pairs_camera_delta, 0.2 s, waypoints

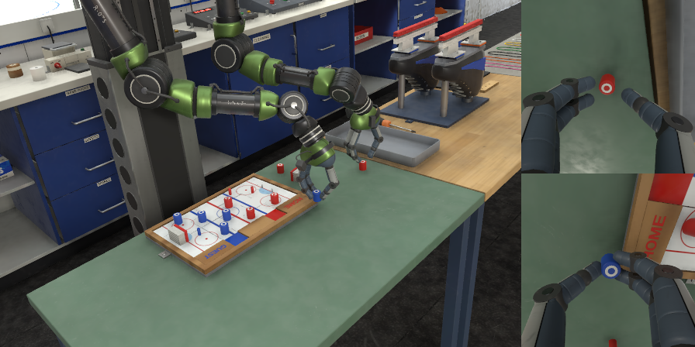R 148 50 1261, 6 87 48, -84 -22 50, 11, tips 0 -14 145, 12 14 146, -12 13 146. L 306 -55 1454, 5 90 44, 92 -21 32, 31, tips 0 25 145, 12 -23 147, -12 -24 146. Base. Camera 693, -10 -88 -46

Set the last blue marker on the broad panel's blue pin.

R: position x=-122 y=+3 z=-43 rotation rx=+2.1 ry=+18.7 rz=+10.0 grip=-11 thumb thumb_x=+0 thumb_y=+12 thumb_z=-5 index index_x=+0 index_y=-10 index_z=-3 middle middle_x=+0 middle_y=-9 middle_z=-3 | L: position x=+0 y=-1 z=-1 rotation rx=+0.0 ry=+0.1 rz=+0.0 thumb thumb_x=+0 thumb_y=+0 thumb_z=+0 index index_x=+0 index_y=+0 index_z=+0 middle middle_x=+0 middle_y=+0 middle_z=+0 | base forward=+0 left=+0 turn_left=+0.0
